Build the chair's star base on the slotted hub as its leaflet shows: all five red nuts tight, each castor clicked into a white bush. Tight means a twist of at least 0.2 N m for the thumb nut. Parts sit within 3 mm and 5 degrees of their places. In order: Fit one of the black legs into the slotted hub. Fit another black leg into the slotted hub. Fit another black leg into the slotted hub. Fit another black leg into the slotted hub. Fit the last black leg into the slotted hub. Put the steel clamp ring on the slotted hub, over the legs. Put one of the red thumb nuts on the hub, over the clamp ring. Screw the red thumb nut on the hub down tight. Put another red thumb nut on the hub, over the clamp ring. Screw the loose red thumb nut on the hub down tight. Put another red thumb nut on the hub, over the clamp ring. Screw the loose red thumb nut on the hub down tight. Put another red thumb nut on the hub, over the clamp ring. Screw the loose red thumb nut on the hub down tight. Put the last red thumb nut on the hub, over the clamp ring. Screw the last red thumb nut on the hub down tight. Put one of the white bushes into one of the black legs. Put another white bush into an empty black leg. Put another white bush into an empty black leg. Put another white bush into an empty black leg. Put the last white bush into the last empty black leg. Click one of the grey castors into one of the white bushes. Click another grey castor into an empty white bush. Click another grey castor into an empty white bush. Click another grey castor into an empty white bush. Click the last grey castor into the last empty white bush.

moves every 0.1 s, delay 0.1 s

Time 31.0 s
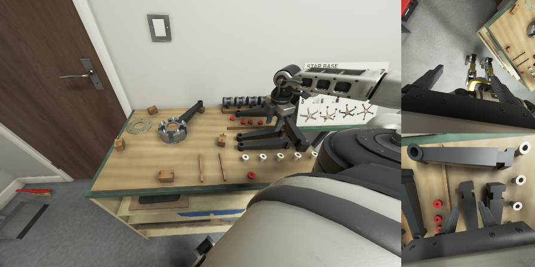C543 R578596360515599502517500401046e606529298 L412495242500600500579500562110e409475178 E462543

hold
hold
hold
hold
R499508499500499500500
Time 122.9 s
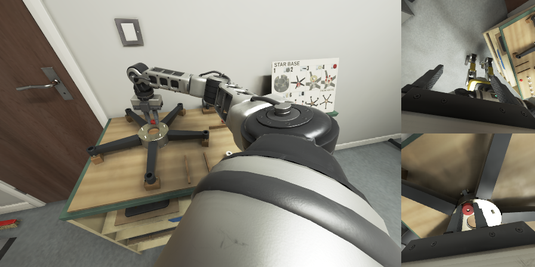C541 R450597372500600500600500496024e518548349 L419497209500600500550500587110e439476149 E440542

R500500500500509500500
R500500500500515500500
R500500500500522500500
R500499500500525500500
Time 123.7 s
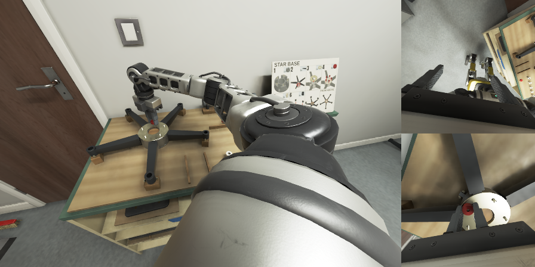C541 R450597372500600500586500449024e518549349 L419497209500600500550500587110e439476149 E440542

R500499500500508500500
R500499500500508500500
R500499500500508500500
R500499500500508500500
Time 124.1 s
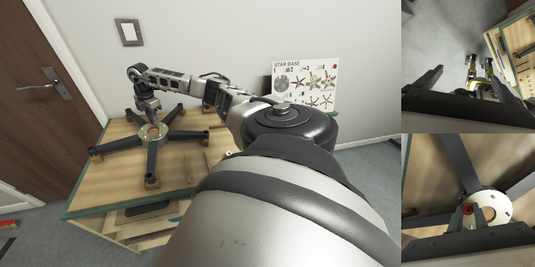C541 R450597372500600500579500439024e518549349 L419497209500600500550500587110e439476149 E440542

R500499500500508500500
R500499500500509500500
R500499500500509500500
R500499500500508500500
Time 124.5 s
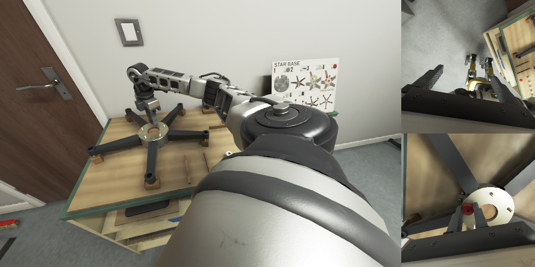C541 R450597372500600500569500428024e518549349 L419497209500600500550500587110e439476149 E440542

R500499500500508500500
R500499500500509500500
R500500500500509500500
R500499500500508500500
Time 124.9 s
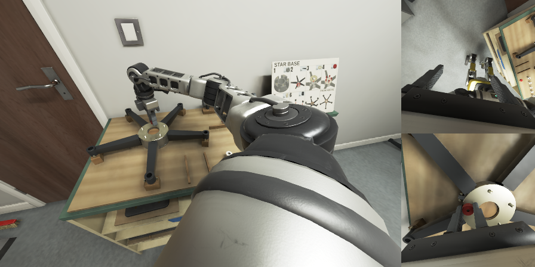C541 R450597372500600500561500421023e518549349 L419497209500600500550500587110e439476149 E440542

R500499500500508500500
R500499500500509500500
R500499500500510500500
R500499500500516500500e501498500
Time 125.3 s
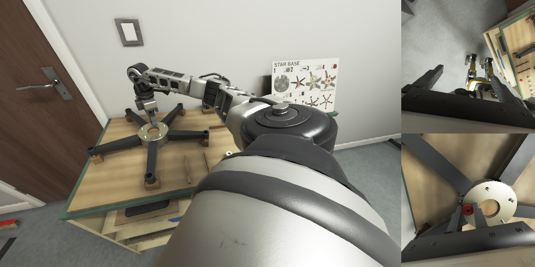C541 R450597372500600500549500413023e518550349 L419497209500600500550500587110e439476149 E440542

R500499500500521500500
R500499500500515500500
R500500500500495500500
hold
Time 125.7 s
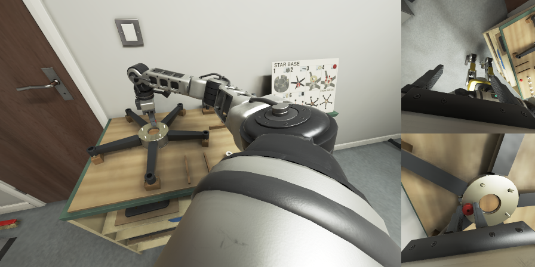C541 R450598372500600500530500405023e518550349 L419497209500600500550500587110e439477149 E440542

hold
hold
hold
R500500500500478500512
R500500500500456500500
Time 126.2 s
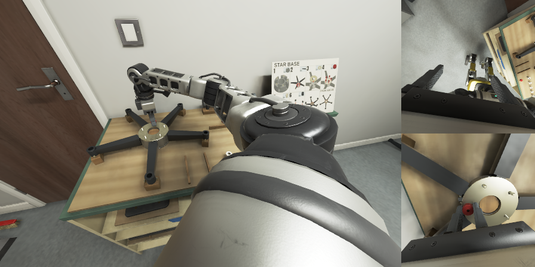C541 R450598372500600500541500409023e518549349 L419497209500600500550500587110e439477149 E440542

R500500500500448500500
R500500500500452500465
R500500500500470500500
R500500500500489500500
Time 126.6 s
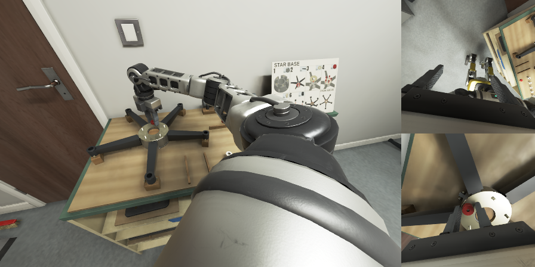C541 R450598372500600500588500452025e518549349 L419497209500600500550500587110e439477149 E440542

hold
R500500500500502500500
R500500500500514500500
R500500500500526500500
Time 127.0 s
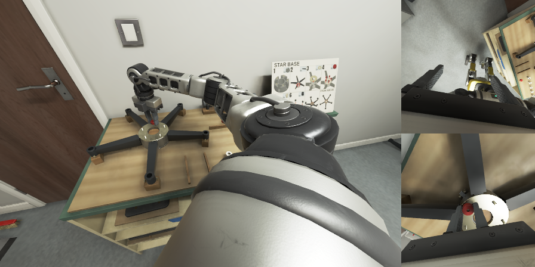C541 R450598372500600500590500457024e518549349 L419497209500600500550500587110e439477149 E440542

R500500500500532500500
R500500500500533500500
R500500500500533500500
R500500500500531500500
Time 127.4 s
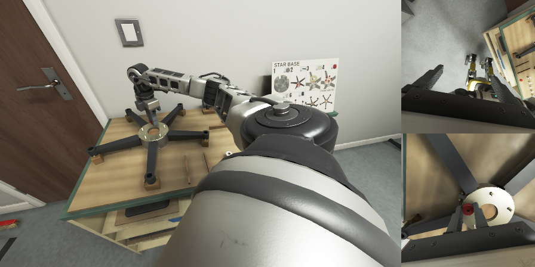C541 R450598372500600500562500422025e518550349 L419497209500600500550500587110e439477149 E440542

R500500500500520500500
hold
hold
R500500500500501500511
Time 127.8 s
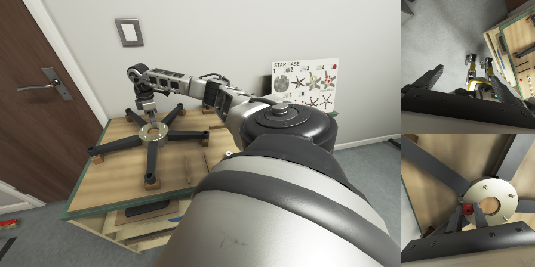C541 R450598372500600500543500410025e518550349 L419497209500600500550500587110e439477149 E440542

hold
hold
hold
R500498500
R500491500
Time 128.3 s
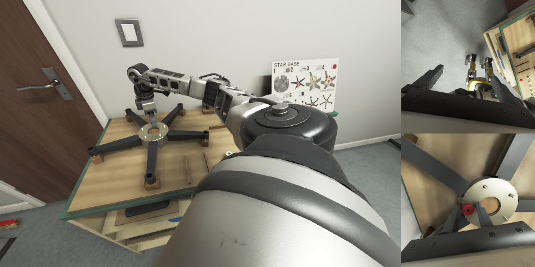C541 R450598372500600500542500409036e518550349 L419497209500600500550500587110e439477149 E440542

R502482500500498500500
R511476502500490500500
R523476506500480500500
R538489510500467500500
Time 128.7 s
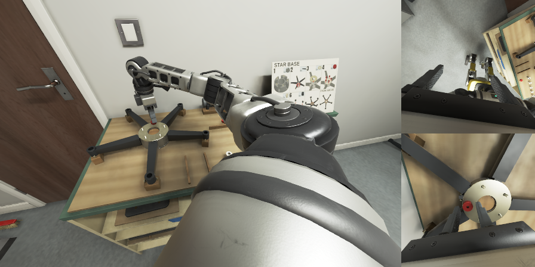C541 R452591373500600500548500412036e520547350 L419497209500600500550500587110e439477149 E440542

R550504512500456500503
R555511513500451500500
R555512514500450500500
R555512513500450500500
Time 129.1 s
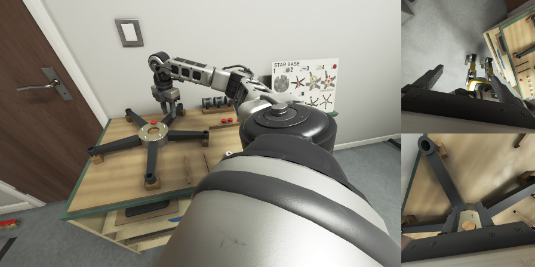C541 R475591378500600500593500464039e544543350 L419497209500600500550500587110e439477149 E440542

R555512513500450500500
R555512514500450499500
R555512514500450499500
R555512513500449500500
